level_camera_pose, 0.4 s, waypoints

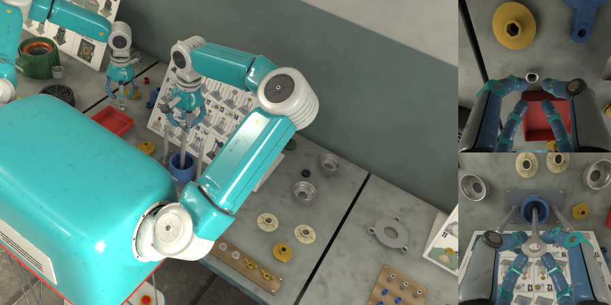R -15 782 807, 0 100 0, -20 0 98, 29, tips 0 -21 122, 21 0 123, 0 21 123, -21 0 123. L -235 945 1072, -2 99 -10, 98 4 19, 29, tips 0 21 123, 21 0 123, 0 -21 123, -21 0 123. Base. Camera 1004, 9 74 67, 99 -13 0
R496695452500600500480500598029t500500500i500500500m500500500r500500500 L441736518498599490598504519029t500500500i500500500m500500500r500500500 B500500500

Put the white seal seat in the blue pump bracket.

R496706452499600500479500598014t500503499i495500498m500494498r505500498
